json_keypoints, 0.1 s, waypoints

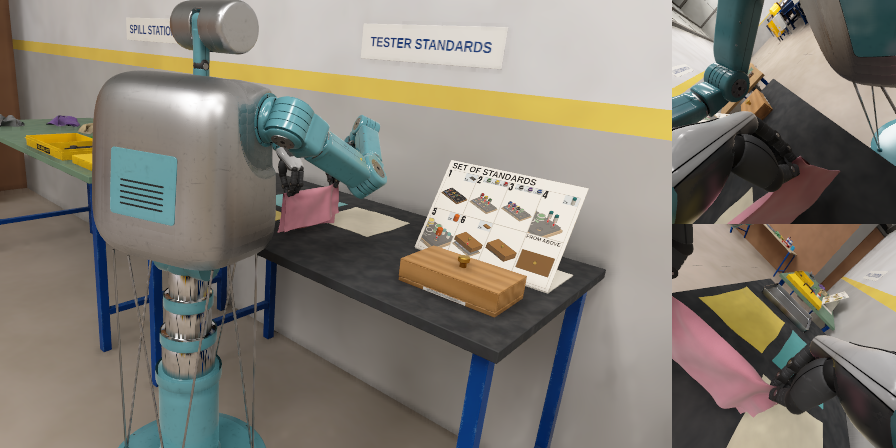R 561 -150 150, 0 1 -100, 34 94 1, 0, tips 16 35 124, 22 48 125, 3 45 124. L 364 -94 150, -1 -2 -100, 37 93 -2, 0, tips 17 -35 123, 22 -49 124, 4 -45 125. Base. Camera -1022 -796 548, 89 35 -30, 39 -92 8
{"right": {"points": [560.7, -150.4, 270.3, 557.5, -159.0, 150.2, 564.2, -140.2, 150.4], "thumb": [15.9, 35.2, 123.5], "index": [21.6, 47.6, 124.7], "middle": [3.2, 45.0, 124.1]}, "left": {"points": [364.1, -91.2, 269.5, 367.2, -84.3, 149.4, 359.8, -102.9, 149.8], "thumb": [17.0, -34.7, 123.0], "index": [21.7, -49.4, 123.7], "middle": [4.4, -45.1, 124.6]}, "base": [0.0, 0.0, 0.000]}

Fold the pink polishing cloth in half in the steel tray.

{"right": {"points": [560.8, -149.7, 270.6, 557.5, -158.4, 150.5, 564.5, -139.7, 150.6], "thumb": [17.9, 58.8, 113.6], "index": [18.5, 30.1, 115.5], "middle": [4.6, 39.2, 120.0]}, "left": {"points": [363.7, -90.5, 268.8, 366.9, -83.4, 148.7, 359.3, -102.4, 149.1], "thumb": [17.9, -55.7, 114.7], "index": [19.4, -38.7, 118.0], "middle": [5.0, -38.8, 120.7]}, "base": [-0.1, 0.1, 0.001]}
